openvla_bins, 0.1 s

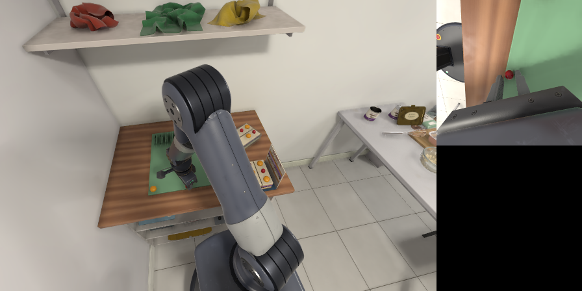R -135 170 790, 0 64 77, -64 -59 49, 27. Base. Head -16 50. Camera 741, 0 -64 -77

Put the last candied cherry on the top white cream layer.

128 130 129 128 128 128 63 128 128 128 128 128
